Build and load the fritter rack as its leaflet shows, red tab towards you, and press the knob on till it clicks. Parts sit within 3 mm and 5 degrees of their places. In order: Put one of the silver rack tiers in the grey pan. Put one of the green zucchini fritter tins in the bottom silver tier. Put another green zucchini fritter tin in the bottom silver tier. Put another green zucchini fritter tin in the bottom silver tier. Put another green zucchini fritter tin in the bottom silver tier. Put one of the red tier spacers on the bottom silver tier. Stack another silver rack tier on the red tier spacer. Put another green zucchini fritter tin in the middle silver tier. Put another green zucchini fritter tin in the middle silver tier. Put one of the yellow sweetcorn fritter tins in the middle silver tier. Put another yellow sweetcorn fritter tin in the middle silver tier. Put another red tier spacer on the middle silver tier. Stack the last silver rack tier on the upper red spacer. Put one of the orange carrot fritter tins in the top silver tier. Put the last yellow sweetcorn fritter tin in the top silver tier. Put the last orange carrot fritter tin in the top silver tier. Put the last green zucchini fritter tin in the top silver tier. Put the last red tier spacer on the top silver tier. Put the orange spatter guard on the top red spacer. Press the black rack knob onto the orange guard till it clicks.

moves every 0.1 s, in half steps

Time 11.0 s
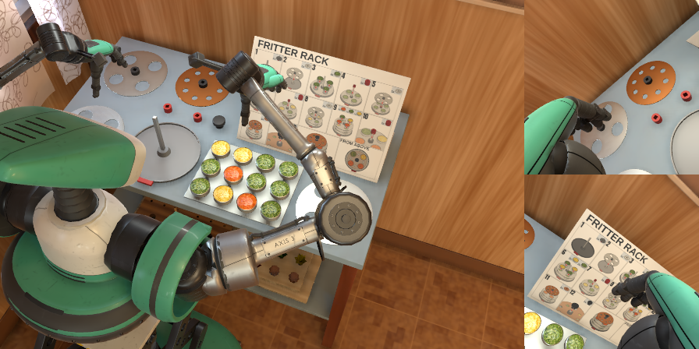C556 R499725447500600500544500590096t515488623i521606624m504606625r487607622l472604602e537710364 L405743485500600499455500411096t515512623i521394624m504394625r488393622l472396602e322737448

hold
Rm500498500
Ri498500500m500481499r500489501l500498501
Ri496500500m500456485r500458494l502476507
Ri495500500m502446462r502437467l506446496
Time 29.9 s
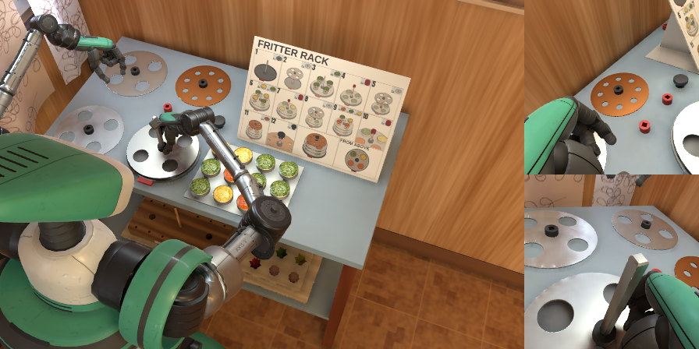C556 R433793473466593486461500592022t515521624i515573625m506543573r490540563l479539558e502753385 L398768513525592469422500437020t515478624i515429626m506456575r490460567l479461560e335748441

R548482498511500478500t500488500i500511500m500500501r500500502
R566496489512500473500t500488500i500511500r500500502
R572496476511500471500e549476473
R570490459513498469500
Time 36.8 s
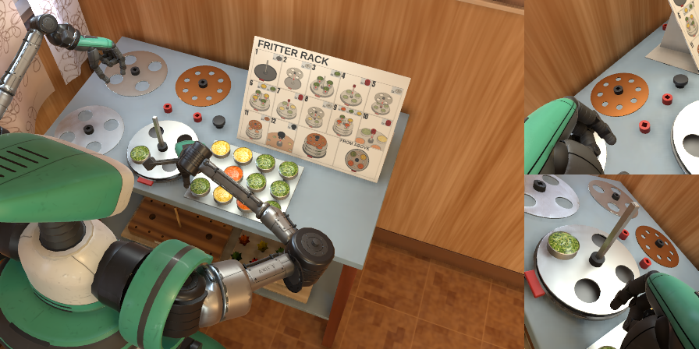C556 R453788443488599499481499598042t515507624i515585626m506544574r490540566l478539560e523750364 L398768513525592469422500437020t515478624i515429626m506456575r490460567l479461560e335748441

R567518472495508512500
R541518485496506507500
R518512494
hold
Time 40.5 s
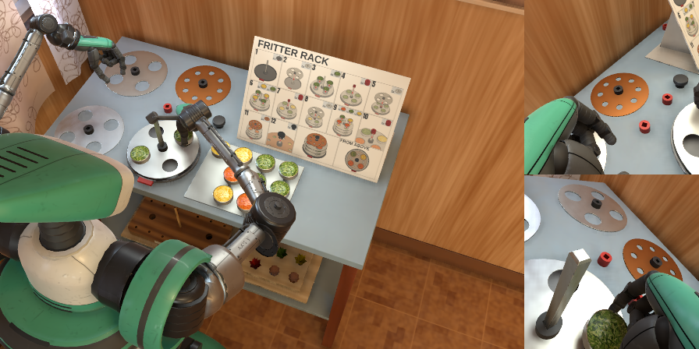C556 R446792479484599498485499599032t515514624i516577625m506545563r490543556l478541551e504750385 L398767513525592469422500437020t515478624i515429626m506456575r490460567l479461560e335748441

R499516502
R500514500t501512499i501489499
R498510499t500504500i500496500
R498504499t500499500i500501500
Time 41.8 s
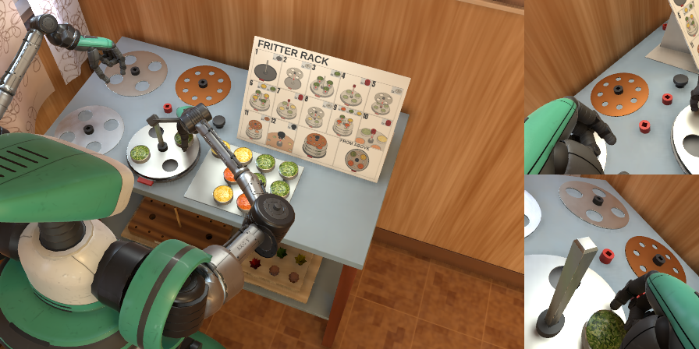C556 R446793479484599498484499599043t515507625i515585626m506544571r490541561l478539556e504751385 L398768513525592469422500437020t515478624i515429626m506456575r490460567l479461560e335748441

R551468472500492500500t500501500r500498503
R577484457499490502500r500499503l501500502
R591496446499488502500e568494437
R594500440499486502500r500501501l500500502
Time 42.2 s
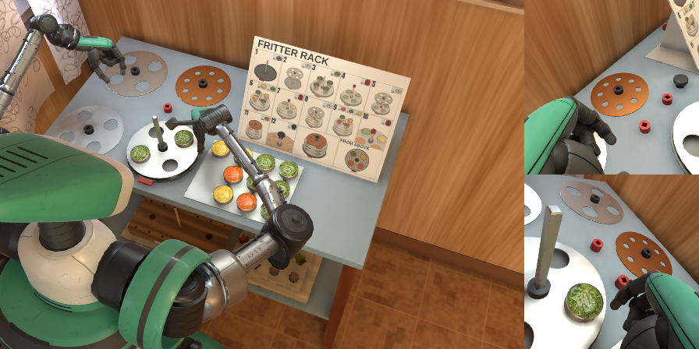C556 R460789471484599497478499597042t515508625i515585626m506544574r490539565l479539558e515749376 L398768513525592469422500437020t515478624i515429626m506456575r490460567l479461560e335748441

R595500436499486502500r500501501l500500501
R593500434497486500500r500501501
R592500433497486500500
R592500433499486502500
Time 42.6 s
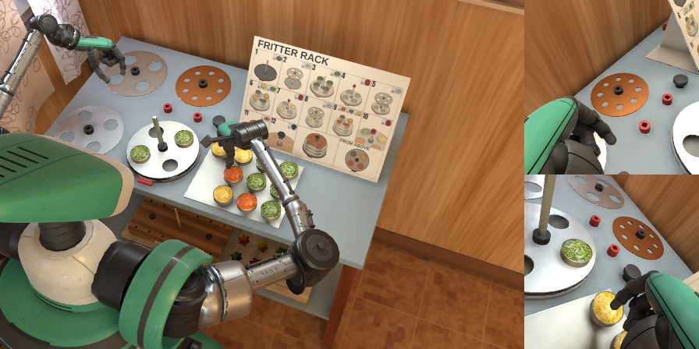C556 R476789460484599495469500595042t515508625i515585626m506544574r490540566l478539559e526748360 L398767513525592469422500437020t515478624i515429626m506456575r490460567l479461560e335748441

R590500432499488502500
R585500435499488502500e530480429
R565506450497490500500
R543510470498494499500
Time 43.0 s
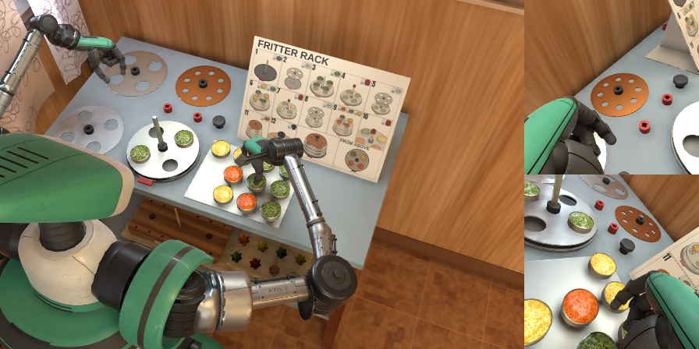C556 R495789445484599494461500592042t515508625i515585626m506544574r490540566l478539559e532745346 L398767513525592469422500437020t515478624i515429626m506456575r490460567l479461560e335748441

R519510487500496500500
hold
hold
hold
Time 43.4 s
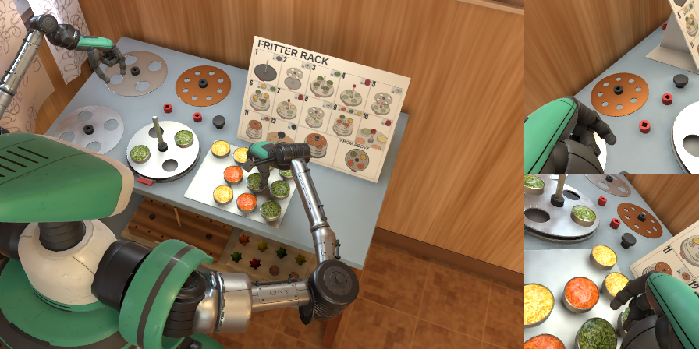C556 R498791444484599494459499591042t515508625i515585626m506544574r490540566l478539559e533745344 L398768513525592469422500437020t515478624i515429626m506456575r490460567l479461560e335748441

R501514498t500502500i500498500
R500530500
R498536499t500507500i500492500m500500498r500500498l501500498
R498530499t500503500i500497500m500500501r500500501l501500500
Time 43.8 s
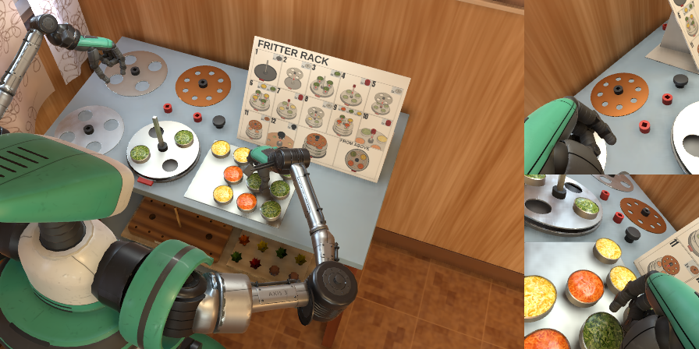C556 R498796444484599493459500591035t515512625i515580626m506544573r490540565l479539558e532747344 L398768513525592469422500437020t515478624i515429626m506456575r490460567l479461560e335748441

R500520500t500503500i500496500m500500501r500500501l500500501
R500512500t500503500
Rt500499500i500499500
Rt500504499i500494499m500500499r500500499l500500499
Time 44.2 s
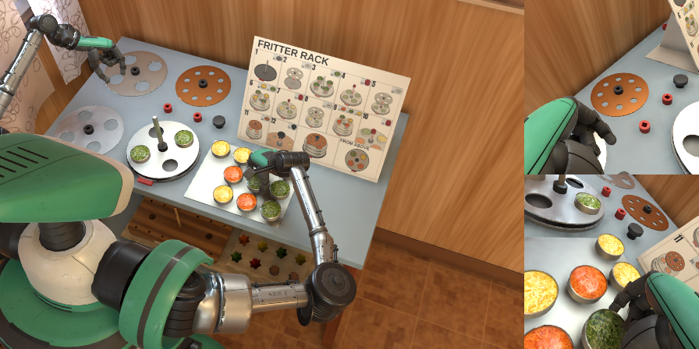C556 R498798444484599493459500591033t515513624i515579626m506544574r490540566l478539560e532748344 L398767513525592469422500437020t515478624i515429626m506456575r490460567l479461560e335748441

Rt500510499i500489499m500500497r500500497l501500497
Rt500514498i501486498
R500496500m500500497r500500497l501501497
R497478500500502500500t501516498i502485498m500500497r500500497
R491458505500506500500m500500497r500500497l500500498
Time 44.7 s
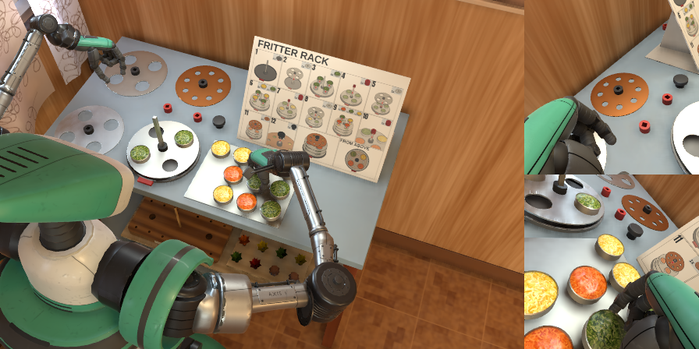C556 R497797444484599494460500591031t515514624i515577625m506544570r490540562l479540556e532748344 L398768513525592469422500437020t515478624i515429626m506456575r490460567l479461560e335748441

R474442512500512500500m500500497r500500497l500500498
R457438521500516500500m500500497r500500497l500500498
R437440529498520499500
R422450534498522499500m500500497r500501498l500501498
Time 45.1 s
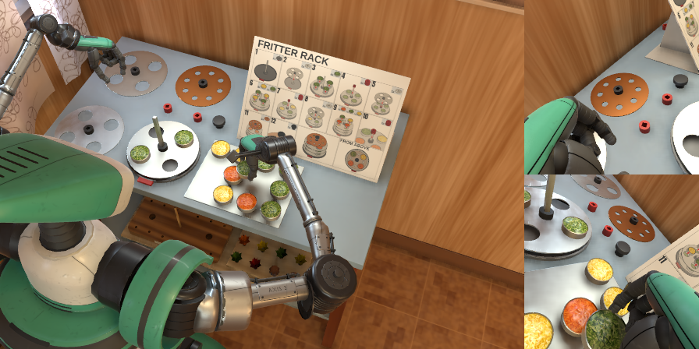C556 R489785448484599495470500595031t515514624i515577626m506544566r491540559l479540553e532745348 L398767513525592469422500437020t515478624i515429626m506456575r490460567l479461560e335748441

R409472531500524500500 L500500500
R402494528501526498500e477506556
R398514522501526498500m500501498r499501499l500501499
R400522521503526500500
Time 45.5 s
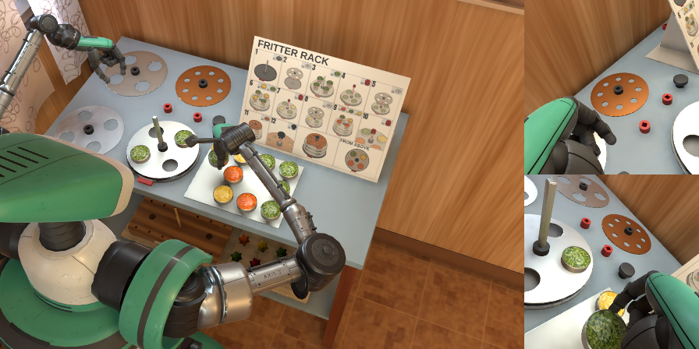C556 R470783454484599498487500599032t515514624i515577626m506544564r490541557l478541552e527746360 L398768513525592469422500437020t515478624i515429626m506456575r490460567l479461560e335748441

R398526517502524501500
R399524515500524500500r500501499
R399518510500520500500
R405514505500518500500
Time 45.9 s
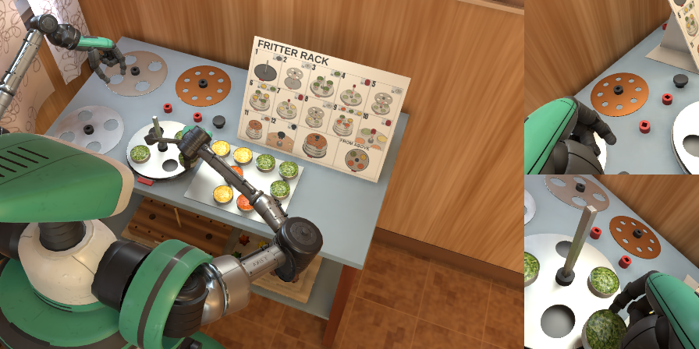C556 R449788458483599501503500600032t515514624i515577626m506545563r490542556l478542551e516753373 L398768513525592469422500437020t515478624i515429626m506456575r490460567l479461560e335748441

R428518500501514498500e455514538
R453520500501510498500
R477514499
hold
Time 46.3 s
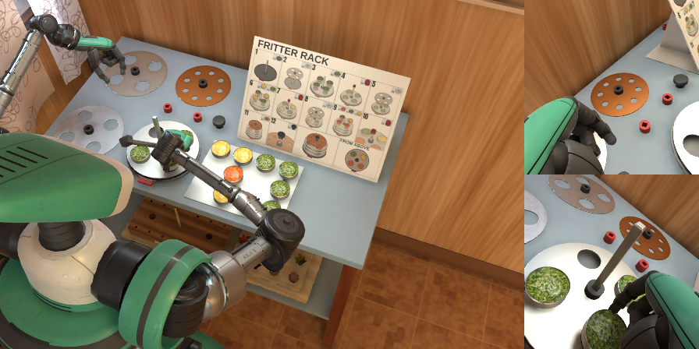C556 R438792458484599502510500599032t515514624i516577626m506545563r490542556l478542551e509755378 L398768513525592469422500437020t515478624i515429626m506456575r490460567l479461560e335747441

hold
hold
R500506500
R499514502
